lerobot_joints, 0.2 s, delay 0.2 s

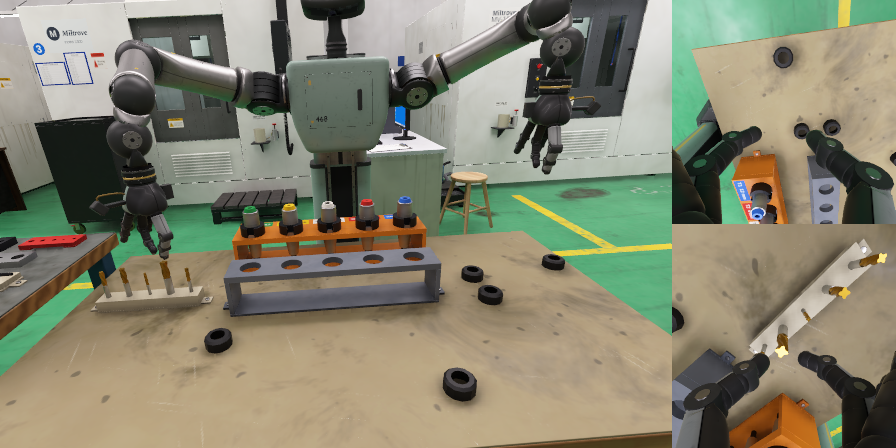R joints 118 52 -132 89 -70 17 -108, 558 -414 138, 1 0 -100, -62 -79 -1, 27, tips 0 -23 145, 23 102 129, 0 21 146, -23 99 132. L joints 148 60 -144 103 -84 25 -68, 472 441 262, 0 -1 -100, 99 -17 0, 43, tips 0 31 145, 23 -102 129, 0 -30 147, -23 -103 129. Torso joints 676. Base. Camera 1265 -28 450, -93 0 -36, 2 100 -5
{"right_j1.pos": 118.4, "right_j2.pos": 51.9, "right_j3.pos": -132.2, "right_j4.pos": 88.6, "right_j5.pos": -70.4, "right_j6.pos": 17.3, "right_j7.pos": -108.3, "right_grip.pos": 22, "right_thumb_x.pos": 0.0, "right_thumb_y.pos": -23.4, "right_thumb_z.pos": 144.6, "right_index_x.pos": 23.0, "right_index_y.pos": 102.4, "right_index_z.pos": 129.3, "right_middle_x.pos": 0.0, "right_middle_y.pos": 21.5, "right_middle_z.pos": 146.4, "right_ring_x.pos": -23.0, "right_ring_y.pos": 99.2, "right_ring_z.pos": 132.2, "left_j1.pos": 148.2, "left_j2.pos": 59.7, "left_j3.pos": -144.0, "left_j4.pos": 103.1, "left_j5.pos": -83.9, "left_j6.pos": 25.2, "left_j7.pos": -68.1, "left_grip.pos": 34, "left_thumb_x.pos": 0.0, "left_thumb_y.pos": 31.2, "left_thumb_z.pos": 144.6, "left_index_x.pos": 23.0, "left_index_y.pos": -102.1, "left_index_z.pos": 129.2, "left_middle_x.pos": 0.0, "left_middle_y.pos": -29.7, "left_middle_z.pos": 146.7, "left_ring_x.pos": -23.0, "left_ring_y.pos": -102.8, "left_ring_z.pos": 129.0, "t1.pos": 676.2, "forward.pos": 0.0, "left.pos": 0.0, "turn_left.pos": 0.0}

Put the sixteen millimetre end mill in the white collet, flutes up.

{"right_j1.pos": 113.8, "right_j2.pos": 52.6, "right_j3.pos": -129.6, "right_j4.pos": 88.9, "right_j5.pos": -69.1, "right_j6.pos": 14.4, "right_j7.pos": -107.7, "right_grip.pos": 22, "right_thumb_x.pos": 0.0, "right_thumb_y.pos": -23.3, "right_thumb_z.pos": 144.7, "right_index_x.pos": 23.0, "right_index_y.pos": 102.3, "right_index_z.pos": 129.4, "right_middle_x.pos": 0.0, "right_middle_y.pos": 21.8, "right_middle_z.pos": 146.5, "right_ring_x.pos": -23.0, "right_ring_y.pos": 103.5, "right_ring_z.pos": 128.0, "left_j1.pos": 148.1, "left_j2.pos": 59.7, "left_j3.pos": -143.9, "left_j4.pos": 103.0, "left_j5.pos": -83.9, "left_j6.pos": 25.3, "left_j7.pos": -68.1, "left_grip.pos": 35, "left_thumb_x.pos": 0.0, "left_thumb_y.pos": 31.8, "left_thumb_z.pos": 144.5, "left_index_x.pos": 23.0, "left_index_y.pos": -102.2, "left_index_z.pos": 129.1, "left_middle_x.pos": 0.0, "left_middle_y.pos": -29.6, "left_middle_z.pos": 146.8, "left_ring_x.pos": -23.0, "left_ring_y.pos": -102.8, "left_ring_z.pos": 129.2, "t1.pos": 676.1, "forward.pos": -0.1, "left.pos": 0.0, "turn_left.pos": 0.0}
